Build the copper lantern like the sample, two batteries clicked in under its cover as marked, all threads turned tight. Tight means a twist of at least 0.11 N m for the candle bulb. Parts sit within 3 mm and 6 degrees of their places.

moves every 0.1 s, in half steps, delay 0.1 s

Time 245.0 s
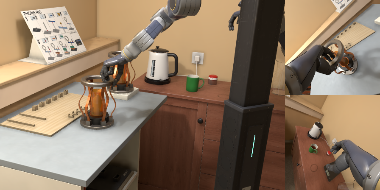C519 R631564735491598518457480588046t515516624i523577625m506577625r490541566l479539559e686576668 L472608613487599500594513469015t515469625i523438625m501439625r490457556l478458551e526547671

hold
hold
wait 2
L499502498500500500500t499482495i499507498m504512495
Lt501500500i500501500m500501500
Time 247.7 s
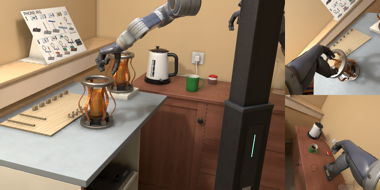C519 R631564735491598518457480588046t515516624i523577625m506577625r490541566l479539559e686576668 L466596620487599502589513456039t515480624i524426625m507426625r490460566l479461559e526542672

L524454555502526499500e537476511
L546458540504522501500e542482512
L551466528505518503500e541484510
L539478517503512503500
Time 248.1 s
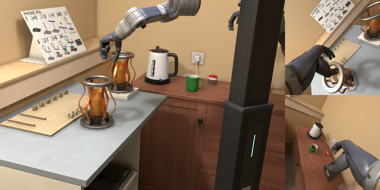C519 R630564735491598518457480588046t515516624i523577625m506577625r490541566l479539559e686576668 L470586633487599506578514439039t515480624i524426625m507426625r490460566l479461559e533538675

L521488508503506501500
L507496502
hold
hold
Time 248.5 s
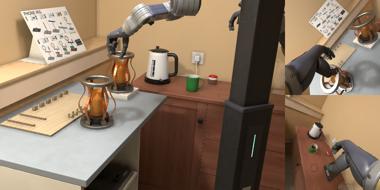C519 R631564735491598518457480588046t515516624i523577625m506577625r490541566l479539559e686576668 L476583636486599508574516435039t515480624i524426625m507426625r490460566l479461559e538536676

hold
hold
hold
hold
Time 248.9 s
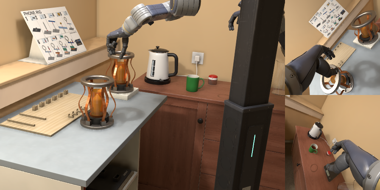C519 R631564735491598518457480588046t515516624i523577625m506577625r490541566l479539559e686576668 L476583636487599509575516435039t515480624i524426625m507426625r490460566l479461559e538536676

hold
hold
hold
hold
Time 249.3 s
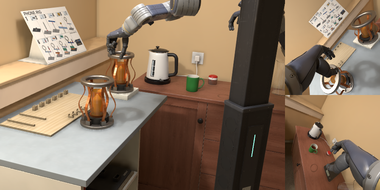C519 R631564735491598518457480588046t515516624i523577625m506577625r490541566l479539559e686576668 L476583636487599509575516435039t515480624i524426625m507426625r490460566l479461559e538536676

hold
hold
hold
hold
